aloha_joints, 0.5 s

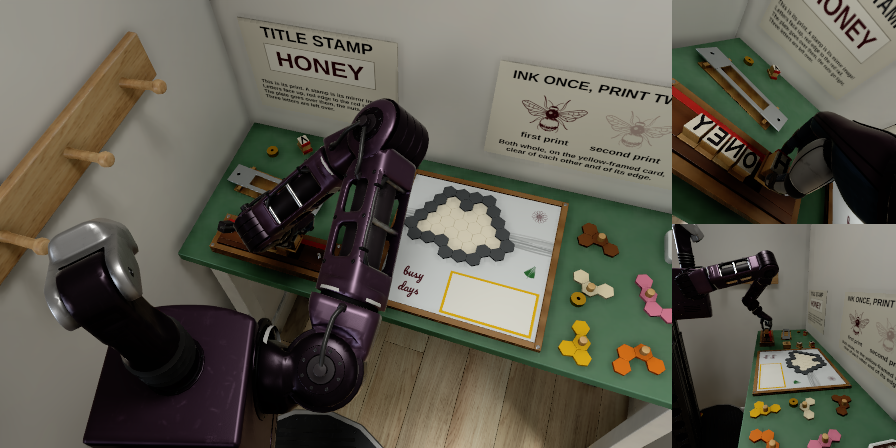R joints 109 19 -128 131 54 -79 141, 414 -49 75, -1 3 -100, 94 -34 -2, 13, tips 13 20 105, 12 55 106, 5 37 56, -8 34 50, -18 34 45. Torso joints 674. Base. Camera -140 -249 980, 54 11 -84, 4 -99 -10
[1.904, 0.327, -2.243, 2.290, 0.946, -1.380, 2.457, 0.16, 0.013, 0.020, 0.105, 0.012, 0.055, 0.106, 0.005, 0.037, 0.056, -0.008, 0.034, 0.050, -0.018, 0.034, 0.045, 0.674, 0.000, 0.000, 0.000]

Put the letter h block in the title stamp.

[1.835, 0.456, -2.274, 2.287, 0.804, -1.217, 2.485, 0.00, 0.013, 0.030, 0.103, 0.014, 0.046, 0.104, 0.005, 0.037, 0.056, -0.008, 0.034, 0.051, -0.018, 0.034, 0.045, 0.674, 0.000, 0.000, 0.000]
